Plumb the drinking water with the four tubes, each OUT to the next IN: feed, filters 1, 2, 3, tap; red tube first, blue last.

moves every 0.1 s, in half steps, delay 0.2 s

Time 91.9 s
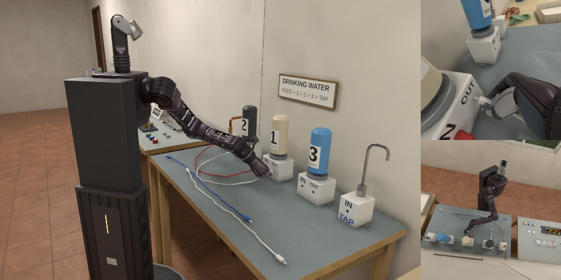C518 R563646571553567553544531416004t513527604i513550605m505538553r491536547l482535543e476602608

R506482502483488530500t504516495i502486495
R506484502483488530500t504519493i503483493
R507486505489492519500t505521492i504480492
R510492508t505524490i505478490
R511496512t505526488i505475488
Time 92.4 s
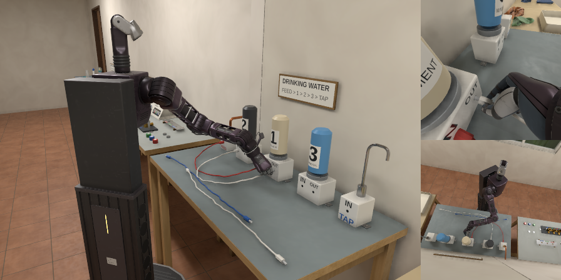C518 R564644571535581548545531416004t513527604i513550605m505538553r491536547l482535543e483596610

R512498513t506528487i506473486
R511498512
hold
hold
hold
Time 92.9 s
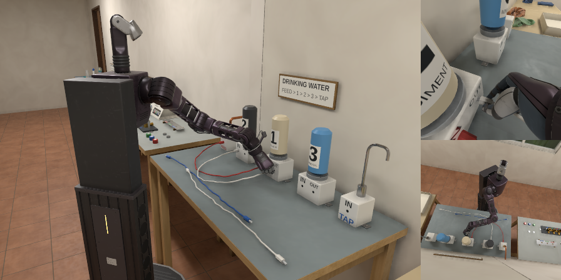C518 R565644572534581547544531416003t513528604i513550605m505538553r491536547l482535543e484595610

R502500505t504517494i503482493
R498500499t501503499i501497499
R489502496506504489500t500498500i500502500
R477504492512508479500t500496500i500504500
R469506491517510470500t500495500i500505500m500500501r500499501l500500501
R468504489515510469500m500501503
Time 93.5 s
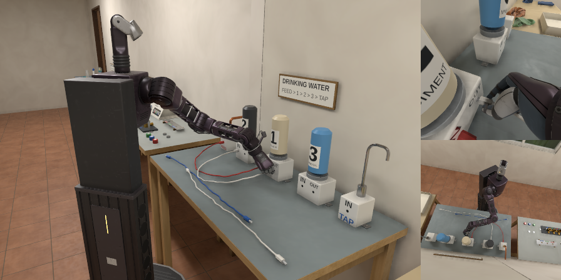C518 R564644572538579549544531416006t513526604i513553606m505538553r491536547l482535543e481597610

R477502492509508480500t500498500m500499504r500498505l500498504
R489500494i499500500m500498506r500499504l500499503
Rm500499504l501499505
Rm500501503r500500502
Rm500500502l501499502
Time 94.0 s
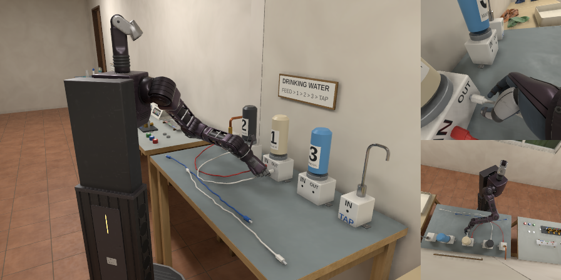C518 R560644570552568552544531416012t512522604i512557606m505537558r491534551l481534546e474601609

Rt500504500i501493499m500500503r500500504l500499502
R499498502r500500503
R501498503t500504500i501494500l500500501
Rt500504500i500496500
Ri500496500
